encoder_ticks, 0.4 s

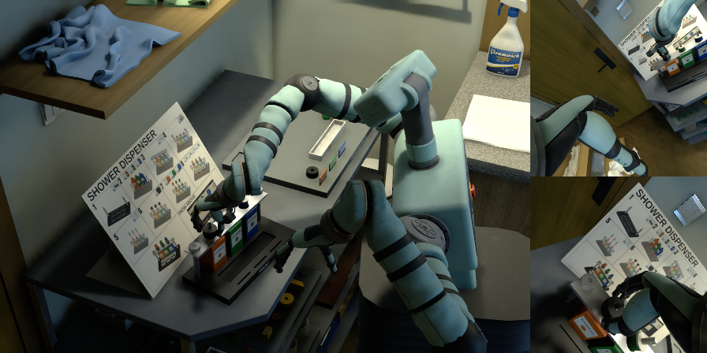R joints 131 17 -98 74 115 -97 133, 557 102 129, 0 0 -100, 94 -33 0, 35, tips 13 16 104, 21 63 105, 5 64 105. L joints 130 131 -62 128 156 -120 73, 301 384 315, 0 0 -100, -100 0 0, 81, tips 13 10 103, 18 -89 104, 3 -90 105. Torso joints 158. Base. Camera 203 1411 1329, 13 -78 -61, -99 -15 -2
3541,2243,936,2892,3357,942,3565,35,13,16,104,21,63,105,5,64,105,3528,3542,1347,3504,3825,679,2874,81,13,10,103,18,-89,104,3,-90,105,158,0,0,2048

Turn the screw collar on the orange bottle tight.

3435,2367,1055,3025,3157,1123,3178,36,13,15,104,20,64,105,5,63,105,3528,3543,1346,3504,3825,679,2874,81,13,10,103,18,-89,104,3,-90,105,158,0,0,2048
